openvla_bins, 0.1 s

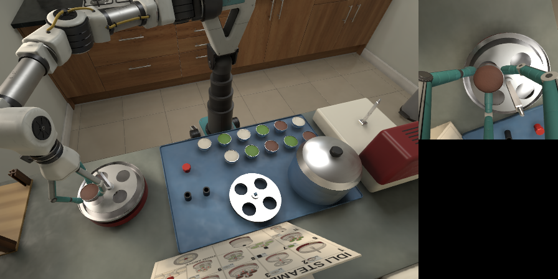R -352 155 660, 1 61 79, 63 -62 47, 48, tips 0 -31 199, 28 15 199, -25 15 199. Base. Camera 734, -1 -62 -79

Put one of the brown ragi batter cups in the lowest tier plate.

128 132 132 128 128 128 49 128 128 128 128 128 128 128 128 128 128 128 128
